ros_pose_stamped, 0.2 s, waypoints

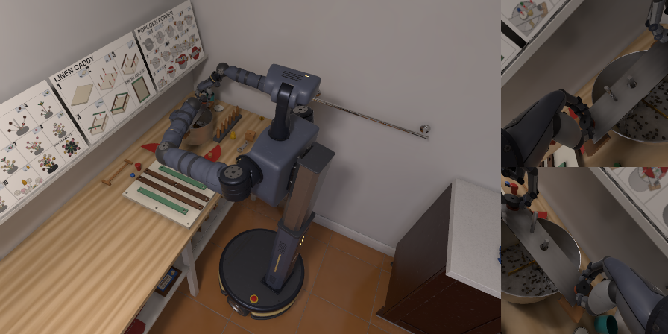R 700 -285 1001, 0 0 -100, 83 56 0, 21, tips 15 31 123, 24 67 125, 6 68 124, -10 40 62, -21 40 56. L 635 -38 1001, 0 1 -100, -100 -8 0, 20, tips 17 -29 124, 24 -63 125, 6 -65 125, -10 -40 61, -21 -39 56. Base. Camera -334 761 2090, 36 -56 -75, -79 -60 7
right_pose: {position: {x: 0.7004, y: -0.2854, z: 1.0011}, orientation: {x: -0.467, y: -0.884, z: 0.001, w: 0.000}}
right_gripper: {position: 0.0208}
right_thumb: {thumb_x: 0.0150, thumb_y: 0.0314, thumb_z: 0.1232}
right_index: {index_x: 0.0239, index_y: 0.0667, index_z: 0.1246}
right_middle: {middle_x: 0.0063, middle_y: 0.0679, middle_z: 0.1243}
right_ring: {ring_x: -0.0098, ring_y: 0.0401, ring_z: 0.0624}
right_little: {little_x: -0.0210, little_y: 0.0396, little_z: 0.0564}
left_pose: {position: {x: 0.6345, y: -0.0380, z: 1.0014}, orientation: {x: -0.734, y: 0.679, z: 0.002, w: 0.003}}
left_gripper: {position: 0.0197}
left_thumb: {thumb_x: 0.0167, thumb_y: -0.0294, thumb_z: 0.1237}
left_index: {index_x: 0.0238, index_y: -0.0633, index_z: 0.1248}
left_middle: {middle_x: 0.0062, middle_y: -0.0648, middle_z: 0.1249}
left_ring: {ring_x: -0.0095, ring_y: -0.0403, ring_z: 0.0612}
left_little: {little_x: -0.0206, little_y: -0.0392, little_z: 0.0556}
base: {forward: 0.0000, left: 0.0000, turn_left: 0.000}

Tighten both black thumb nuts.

right_pose: {position: {x: 0.7013, y: -0.2844, z: 1.0009}, orientation: {x: -0.624, y: -0.781, z: 0.001, w: 0.001}}
right_gripper: {position: 0.0059}
right_thumb: {thumb_x: 0.0180, thumb_y: 0.0569, thumb_z: 0.1133}
right_index: {index_x: 0.0219, index_y: 0.0537, index_z: 0.1211}
right_middle: {middle_x: 0.0057, middle_y: 0.0543, middle_z: 0.1198}
right_ring: {ring_x: -0.0098, ring_y: 0.0402, ring_z: 0.0603}
right_little: {little_x: -0.0205, little_y: 0.0401, little_z: 0.0545}
left_pose: {position: {x: 0.6346, y: -0.0371, z: 1.0012}, orientation: {x: -0.594, y: 0.804, z: 0.001, w: 0.001}}
left_gripper: {position: 0.0047}
left_thumb: {thumb_x: 0.0181, thumb_y: -0.0566, thumb_z: 0.1130}
left_index: {index_x: 0.0216, index_y: -0.0494, index_z: 0.1202}
left_middle: {middle_x: 0.0057, middle_y: -0.0497, middle_z: 0.1179}
left_ring: {ring_x: -0.0096, ring_y: -0.0404, ring_z: 0.0595}
left_little: {little_x: -0.0203, little_y: -0.0395, little_z: 0.0542}
